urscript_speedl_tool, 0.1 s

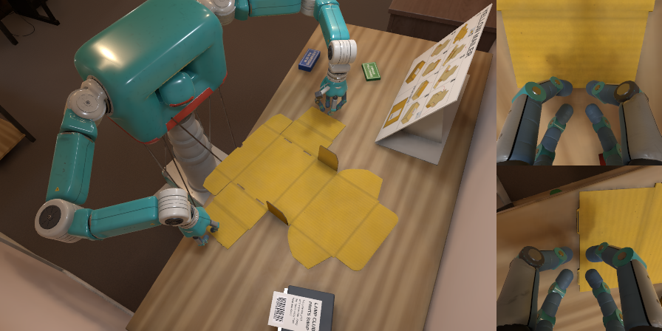R -226 901 377, 12 98 13, 99 -13 2, 23, tips 0 -18 123, 18 0 123, 0 19 123, -18 0 123. L 170 905 798, -11 99 -12, -99 -12 -3, 24, tips 0 19 123, 19 0 123, 0 -19 123, -19 0 123. Base. Camera 939, -10 83 54, 99 12 0

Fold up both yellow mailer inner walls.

speedl(in_tool([-0.004, 0.003, 0.050, 0.00, 0.00, 0.00]), a=5) # right
rq_move(207) # right
set_thumb([0.000, 0.000, 0.000]) # right
set_index([0.000, 0.000, 0.000]) # right
set_middle([0.000, 0.000, 0.000]) # right
set_ring([0.000, 0.000, 0.000]) # right
speedl(in_tool([0.001, -0.003, 0.050, 0.00, 0.00, 0.00]), a=5) # left
rq_move(206) # left
set_thumb([0.000, 0.000, 0.000]) # left
set_index([0.000, 0.000, 0.000]) # left
set_middle([0.000, 0.000, 0.000]) # left
set_ring([0.000, 0.000, 0.000]) # left
set_base([0.000, 0.000, 0.00])
